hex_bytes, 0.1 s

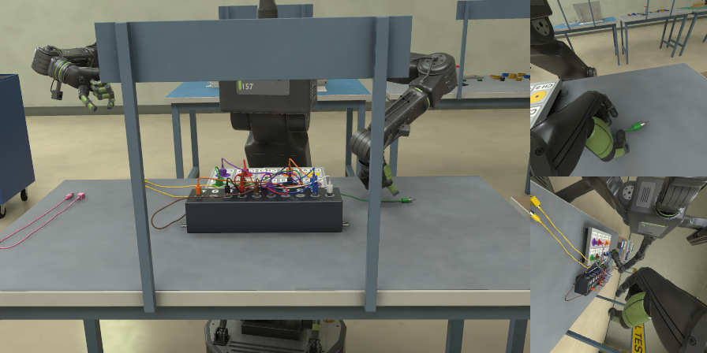R -438 259 1434, 40 51 -76, 89 -1 46, 13, tips 15 27 124, 15 66 125, 6 43 74, -10 40 66, -22 39 59. L 328 497 1380, 50 87 7, 13 0 -99, 15, tips 17 -26 107, 17 -68 107, 6 -43 74, -10 -40 66, -21 -39 60. Base. Camera 530, -1 31 95, 100 2 0

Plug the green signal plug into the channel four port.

800800800800800800DDD80080080080080080080080080080080080080080080082080583B8168067AAD8F800800800800800800800800800800800800800800800800800800
